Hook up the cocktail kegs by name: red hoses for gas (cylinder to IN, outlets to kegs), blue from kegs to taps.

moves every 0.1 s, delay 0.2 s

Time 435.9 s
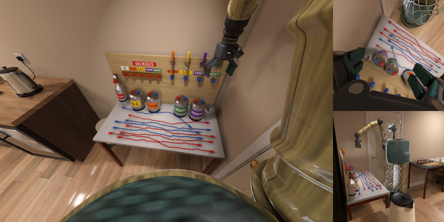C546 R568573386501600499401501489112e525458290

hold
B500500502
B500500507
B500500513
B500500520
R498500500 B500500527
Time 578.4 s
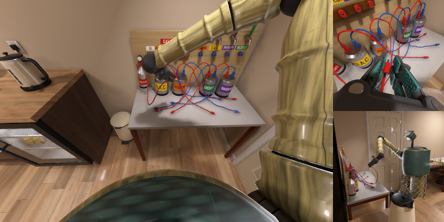C546 R502588414539563567569529433019e578493338

R459488525505482504500
R458493529505482504500
R459499531505482504500
R459505534505482504500
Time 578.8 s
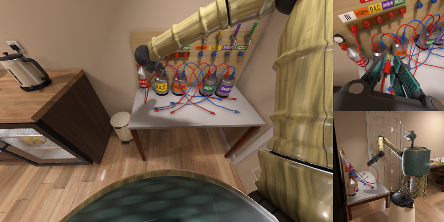C546 R485581422519560578581535452019e576494340

R462510536504483503500
R463514537504483503500
R464516537505483504500
R465517537505484504500
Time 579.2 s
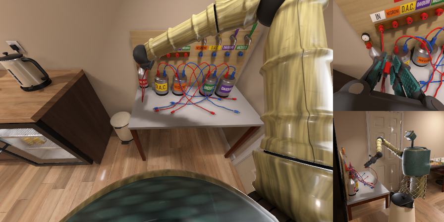C546 R465583438494555583588542479019e570504348

R467517537504485503500
R474517537504487503500
R483518535503490502500
R492516528502494502500
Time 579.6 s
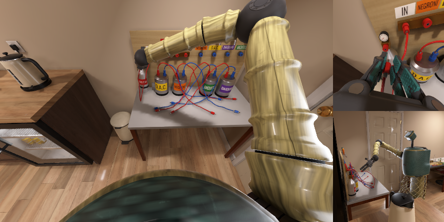C546 R451589452474550582589546500019e566514354

R498512520501497501500
R501507510
hold
R501501500
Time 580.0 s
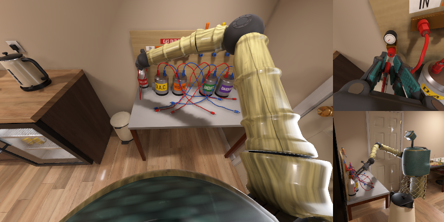C546 R446595464465547581587547510019e563524359

hold
hold
R500500500
hold
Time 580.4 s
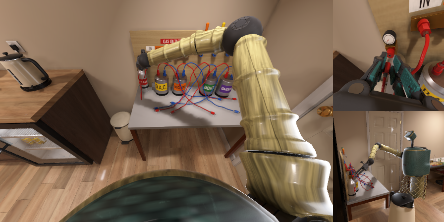C546 R446596465465547581587547511019e563525360

hold
hold
hold
hold
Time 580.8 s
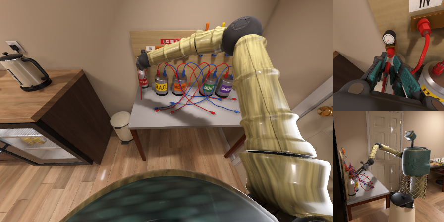C546 R447596465465547581587547510019e563525360

hold
hold
hold
hold
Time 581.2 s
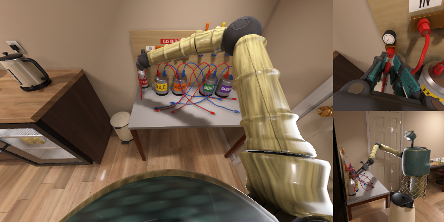C546 R447596465465547581587547510019e563525360

hold
R498501504498502500500e491497499
R497502508497504500500e484496499
R497501508497504500500
R498500507
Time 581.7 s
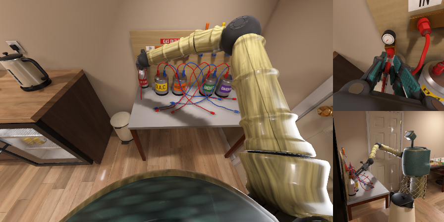C546 R446596466466549580587548508019e561524360

R500499507
R500500507
R500500508500501500500
R501500509
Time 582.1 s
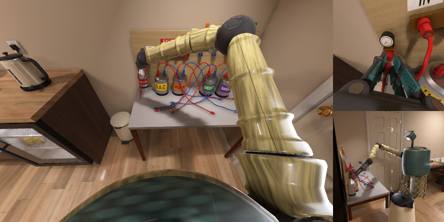C546 R446596470468550580588548505019e557524360

R501500507
hold
R501500503
hold
